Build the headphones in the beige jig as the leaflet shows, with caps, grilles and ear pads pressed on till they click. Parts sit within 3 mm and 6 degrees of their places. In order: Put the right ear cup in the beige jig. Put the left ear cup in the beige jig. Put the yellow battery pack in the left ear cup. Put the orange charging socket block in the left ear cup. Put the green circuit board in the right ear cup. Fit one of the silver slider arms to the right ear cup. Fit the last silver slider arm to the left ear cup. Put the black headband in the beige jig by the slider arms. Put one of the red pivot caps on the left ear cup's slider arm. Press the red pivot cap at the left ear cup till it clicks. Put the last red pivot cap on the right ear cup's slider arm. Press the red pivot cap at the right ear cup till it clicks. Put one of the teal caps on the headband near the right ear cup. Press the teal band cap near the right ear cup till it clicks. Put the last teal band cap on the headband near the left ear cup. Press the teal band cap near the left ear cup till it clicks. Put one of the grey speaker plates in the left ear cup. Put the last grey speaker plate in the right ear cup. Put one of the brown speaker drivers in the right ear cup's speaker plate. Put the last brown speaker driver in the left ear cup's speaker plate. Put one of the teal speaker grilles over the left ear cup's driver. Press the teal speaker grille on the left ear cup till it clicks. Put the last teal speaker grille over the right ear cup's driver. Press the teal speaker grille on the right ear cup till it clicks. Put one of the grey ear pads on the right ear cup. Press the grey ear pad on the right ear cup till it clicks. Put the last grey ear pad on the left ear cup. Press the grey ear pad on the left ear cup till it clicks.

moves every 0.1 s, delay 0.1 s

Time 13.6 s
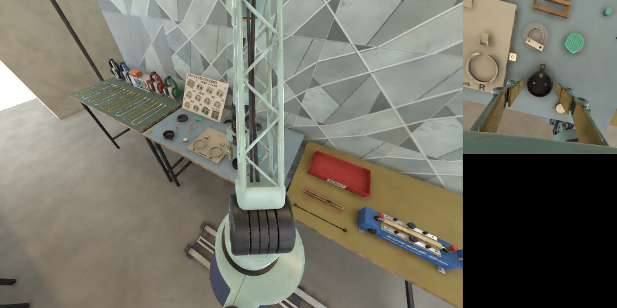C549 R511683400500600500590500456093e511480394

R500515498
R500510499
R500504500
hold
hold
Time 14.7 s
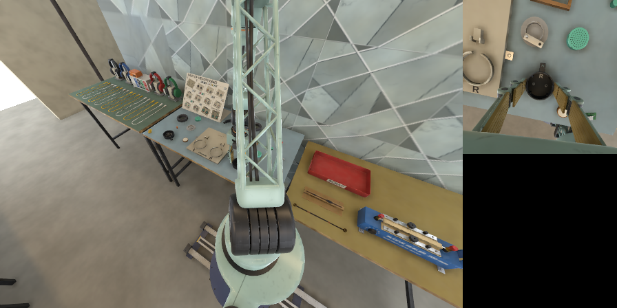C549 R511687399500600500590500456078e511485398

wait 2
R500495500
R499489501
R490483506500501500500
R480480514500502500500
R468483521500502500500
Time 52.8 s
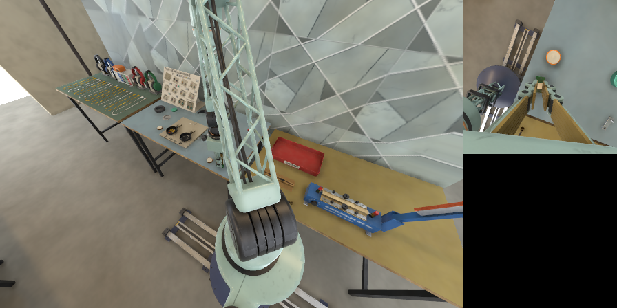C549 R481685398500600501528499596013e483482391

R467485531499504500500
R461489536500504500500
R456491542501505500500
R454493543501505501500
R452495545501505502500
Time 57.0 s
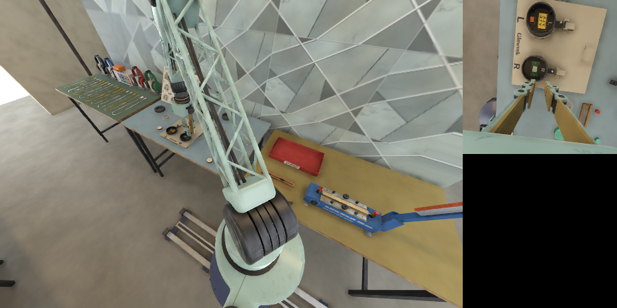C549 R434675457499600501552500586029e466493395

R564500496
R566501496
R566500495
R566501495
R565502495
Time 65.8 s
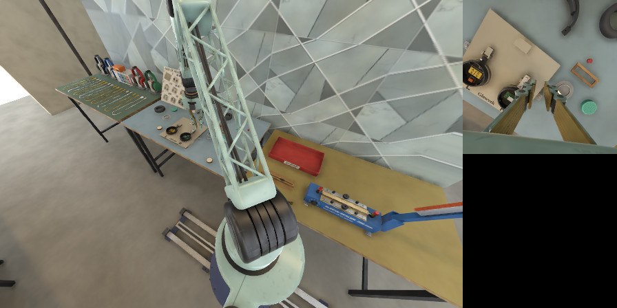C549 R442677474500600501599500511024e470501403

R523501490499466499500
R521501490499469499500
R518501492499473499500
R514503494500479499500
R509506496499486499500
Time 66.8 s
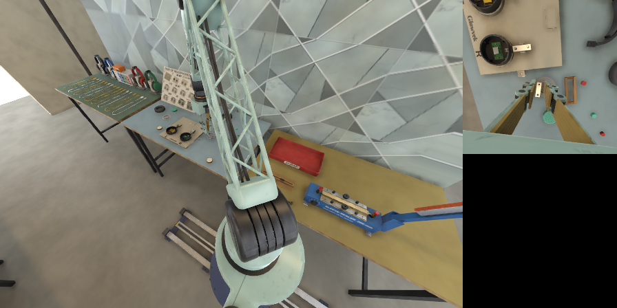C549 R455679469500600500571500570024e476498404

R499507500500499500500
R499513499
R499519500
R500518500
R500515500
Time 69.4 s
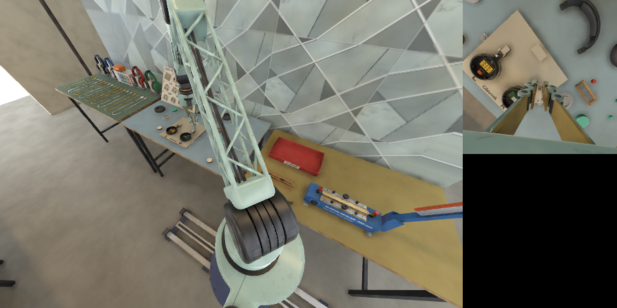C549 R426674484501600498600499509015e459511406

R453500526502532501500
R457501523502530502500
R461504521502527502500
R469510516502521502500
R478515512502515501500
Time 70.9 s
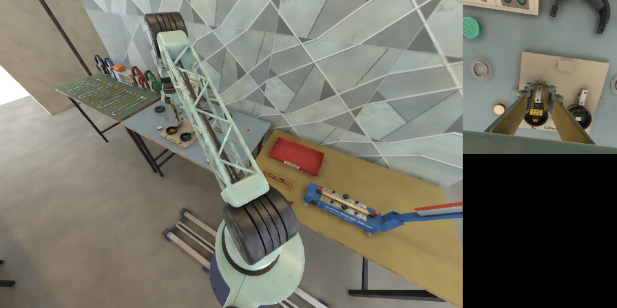C549 R400682498500600500585500447015e446532412

R499508500
R500507500
hold
hold
hold
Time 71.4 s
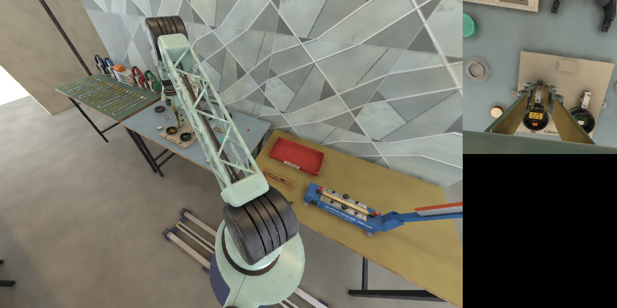C549 R399685498500600500585500447015e445533413

hold
R500501500500501500510
R500501500500501500505
R500501500500500500500
hold
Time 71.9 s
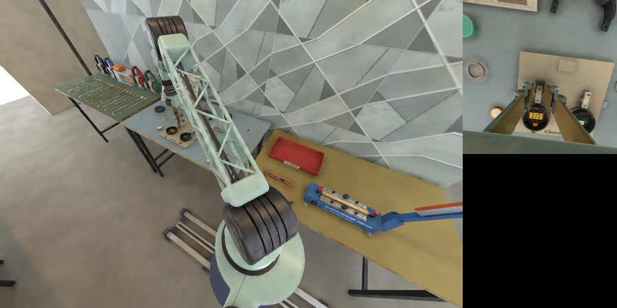C549 R400685498500600500585500447021e446534413

hold
hold
R500494500
R501487501500499500500
R506478505500495500500
R513475511500490500510
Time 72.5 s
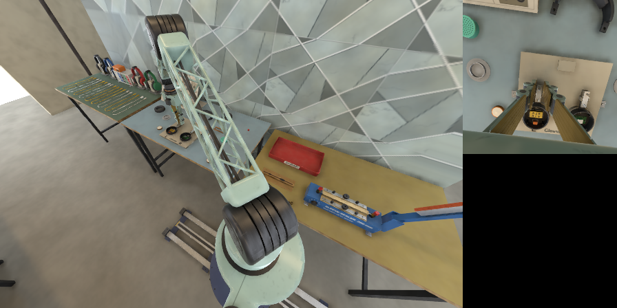C549 R400682499500600500585500448021e447530412

R525480521500481500500
R535488529500473500500
R543497534499468500500
R544498536499466500500
R545499537500465500500
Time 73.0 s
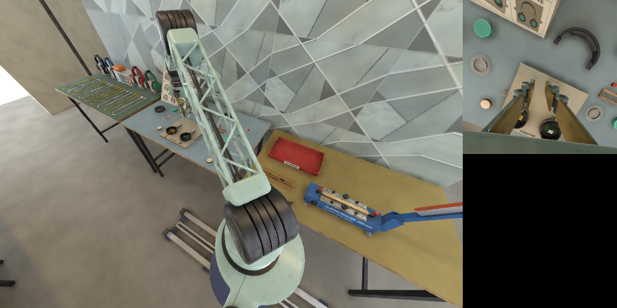C549 R416674512500600500599500489031e459533419

R546500538501465500500
R546501537501466500500
R544501536501467500500
R540503533501469499500
R537504531502471499500
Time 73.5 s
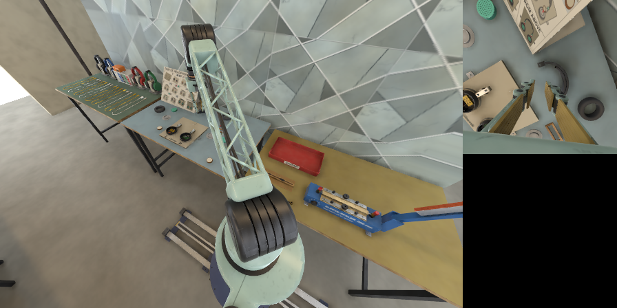C549 R439674531499600499587501549031e473545429

R530507526502476499500
R524509520501482500500
R514510512501489500500
R507509505
R500505501502499499500
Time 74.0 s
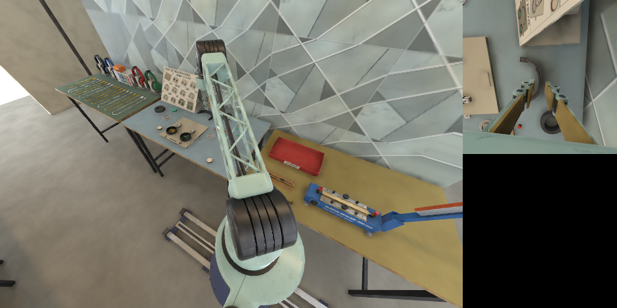C549 R452678541499600499566502575031e479555434

hold
hold
hold
R500506498
R500512497
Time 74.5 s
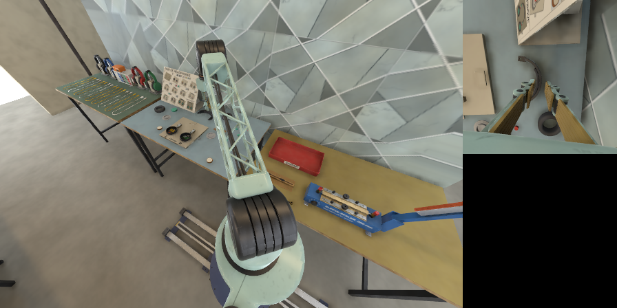C549 R452679541500600500566500576031e479554433

R500518497
R500519499
R500517499
R500513500
R500506500
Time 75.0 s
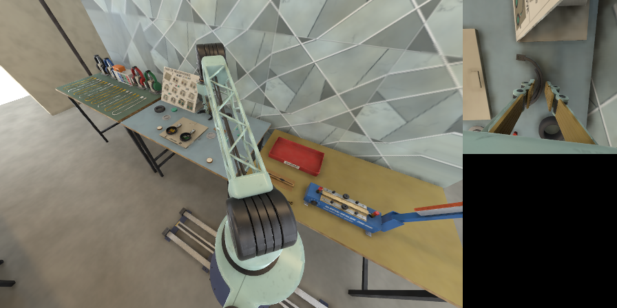C549 R452687540500600500566500575031e478558434

hold
hold
R500499500500500500483
hold
hold
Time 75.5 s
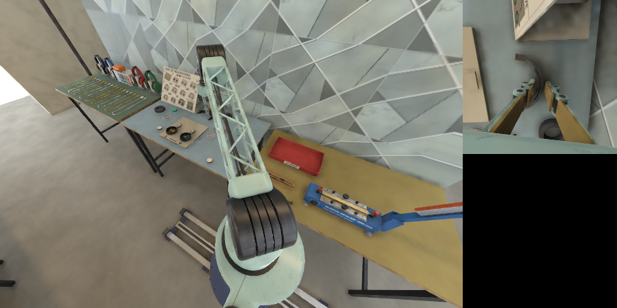C549 R452688540500600500566500575025e478558434

hold
hold
hold
R500494500
R500486500
R500475500
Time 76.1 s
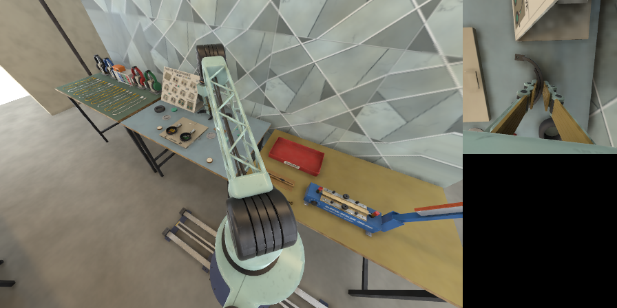C549 R452686540500600500566500575017e478556434

R500470500
R500466500
R500465499
R500466499
R500465500
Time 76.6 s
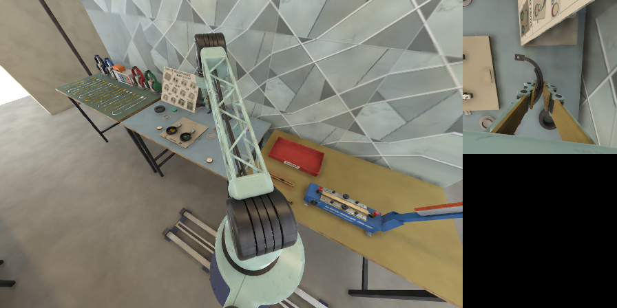C549 R452669540500600501566499575017e479546431

R500466500
R499466500
R496468496
R492473490499499500500
R482486477499497500500
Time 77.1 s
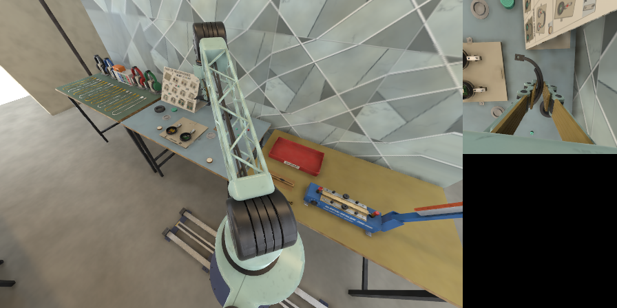C549 R450652538500600501565500576017e479537427

R473496464499496500500
R466505455500495499500
R463507451500494499500
R464513453499494499500
R467518457498494500500
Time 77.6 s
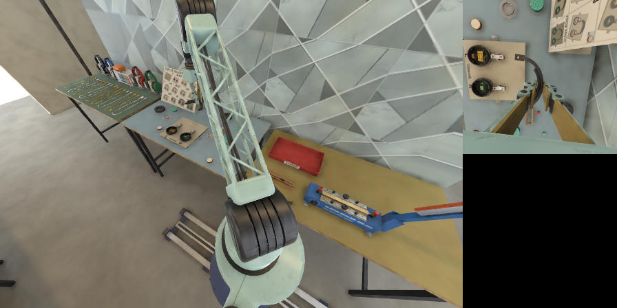C549 R433654516501600502558498581017e469518415

R472525464498495501500
R478530472498496501500
R485533481
R491534488
R496532493499499501500
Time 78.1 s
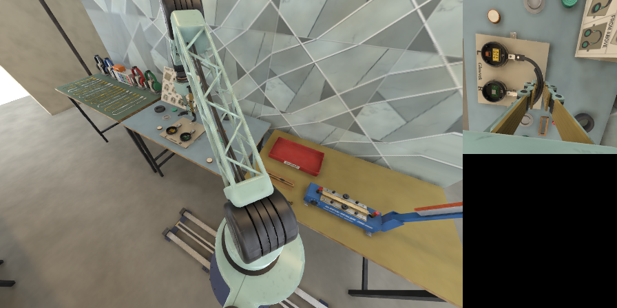C549 R423670503501600500553500585017e461519412

R498529497
R499521499
R500513500
R500506500
hold
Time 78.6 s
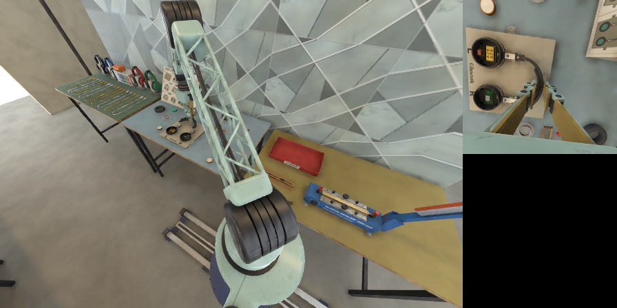C549 R422680502500600500552500585017e460525415

hold
R499502500
R499506500500499500500
R499509500
R500508501
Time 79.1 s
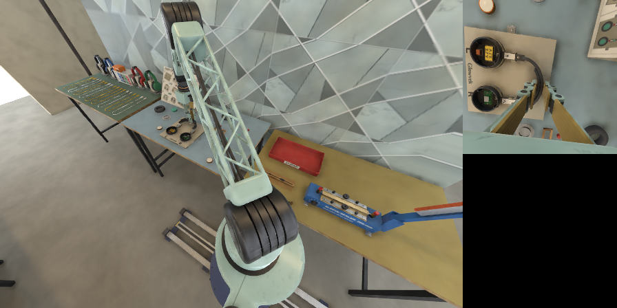C549 R422682502500600500552500586017e459526415

R500507500
R500507500
hold
hold
hold
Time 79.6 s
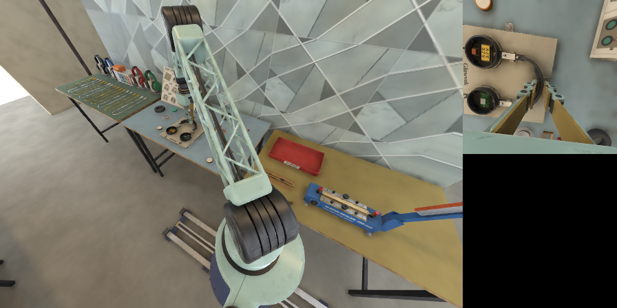C549 R422684502500600500552500586017e459527416

hold
R500501500
hold
hold
R500502499500500500510
R500502499500500500509
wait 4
R500494500
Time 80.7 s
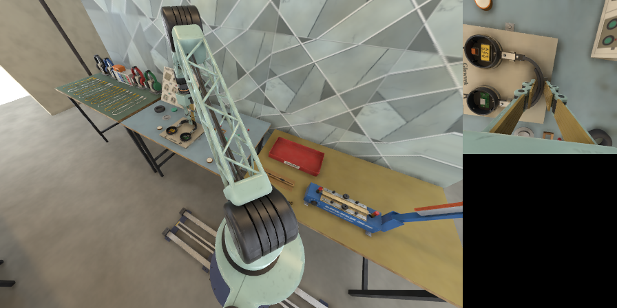C549 R422685502500600500552500586026e459528416

R501487500
R505478500500504500500
R512476500500509500500
R523482499500518500500
R532493498500525500500
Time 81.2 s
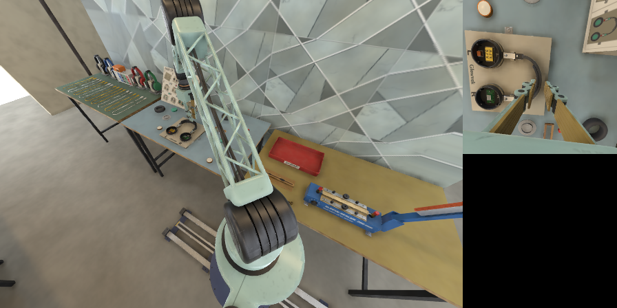C549 R427675502500600500563500578026e463520414

R538500499500530500500
R540501498499532500500
R541502497499533500500
R543502498499533499500
R543503498499533499500
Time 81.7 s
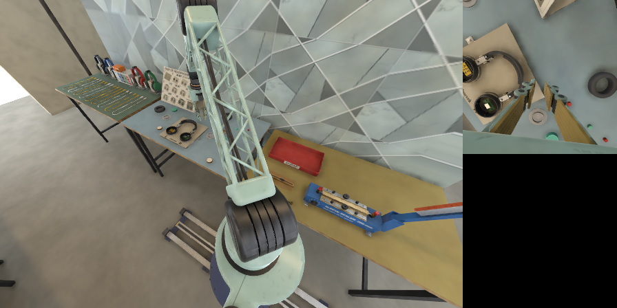C549 R448676500499600501595500531026e475514415

R542504498499533499500
R541505497500532499500
R539504497500531499500
R537505498500529499500
R533507499499526499500
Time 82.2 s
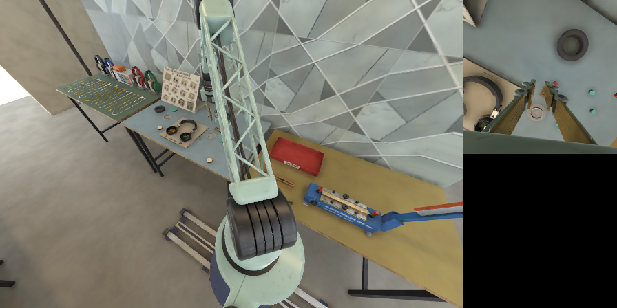C549 R469679499499600501596501473026e487512416

R528507499499522499500
R522508498500518499500
R514508499500511499500
R506508499
R501505501500501499500
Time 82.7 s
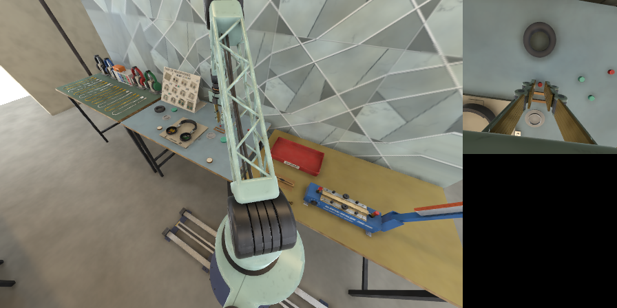C549 R479683499500600500586500448026e493513418

R500502500
R500500500
hold
R500500500500500500495
hold
R500500500
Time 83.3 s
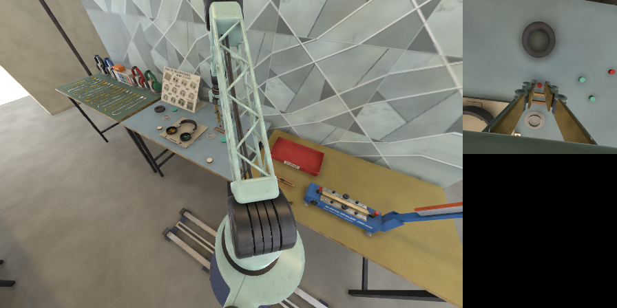C549 R479683499500600500585500448026e493513418

hold
hold
R499504499
R499508498
R499513497
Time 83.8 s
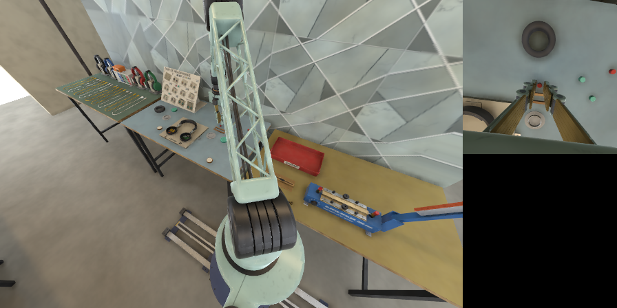C549 R479685498500600500585500448021e492514419

R499514497
R499512498
R500508500
hold
R500501500
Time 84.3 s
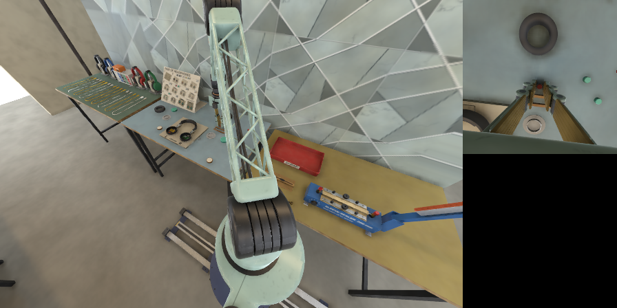C549 R479690497500600500585500448021e492517420

R500500500500500500489
R500500500
hold
hold
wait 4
R500494500
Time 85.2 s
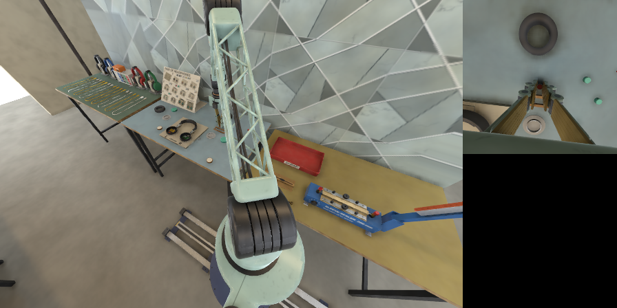C549 R479690497500600500585500448014e492517420

R498487500
R490479499
R478476498
R464479496
R454485495
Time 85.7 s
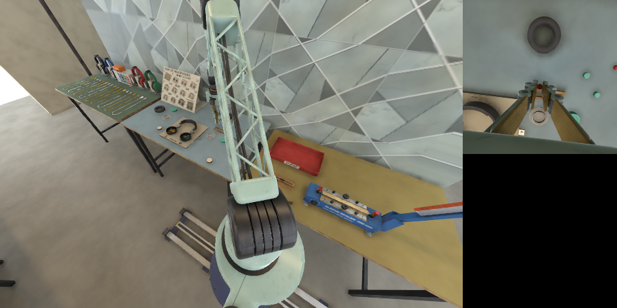C549 R470680497500600500585500448014e487511416

R446490495
R441493494
R438494494
R436495494
R436495494
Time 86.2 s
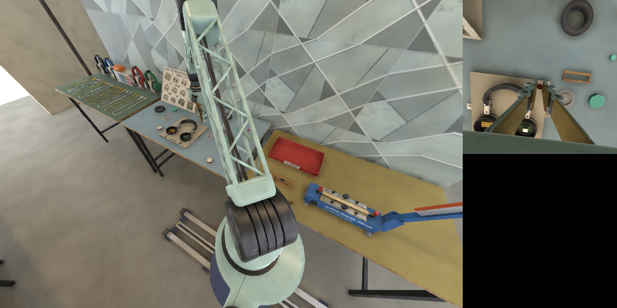C549 R439676494502600500585499448014e468513411

R435495494
R437496494
R440498494
R445500495
R450502496
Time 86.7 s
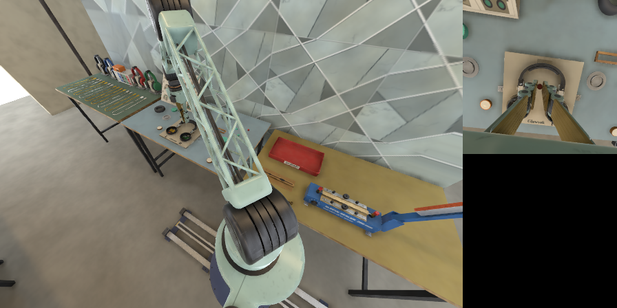C549 R407674491502600500585498448014e450519407

R460508496
R470512497
R484513499
R495511500
hold
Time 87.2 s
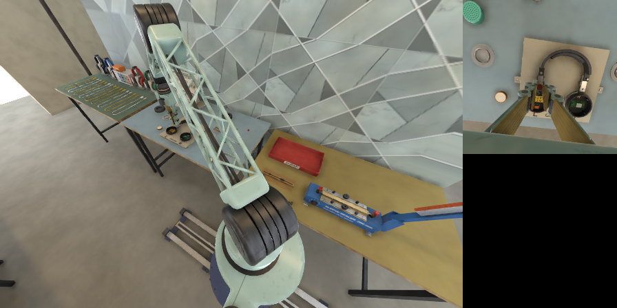C549 R394679489501600500585499448014e442526407

R502502500
R501500500
hold
R500500500
R499504500
R499507499
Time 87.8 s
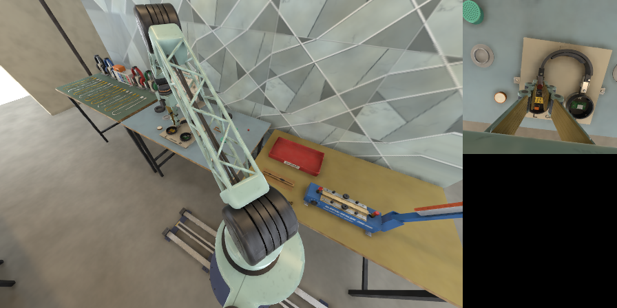C549 R394680489500600500585500448014e442526407

R500508499
R500507500
hold
hold
hold
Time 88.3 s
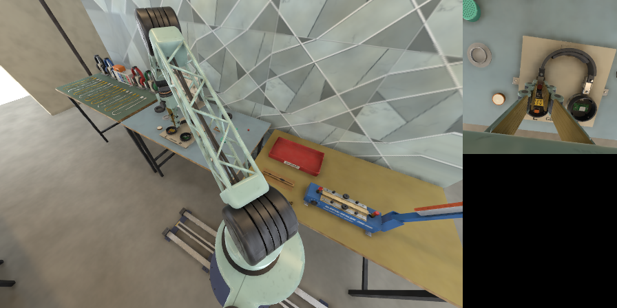C549 R394683489500600500585500448014e442528408

hold
R500501500500500500510
R500500500500500500507
hold
hold
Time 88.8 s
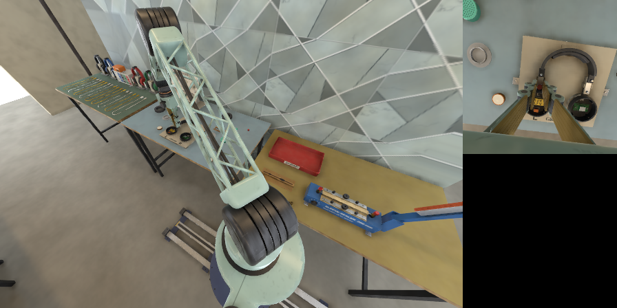C549 R394683489500600500585500448024e442528408

R500499500
R500494500
R500487499500498500500
R499484498500491500500
R498485496500483500540
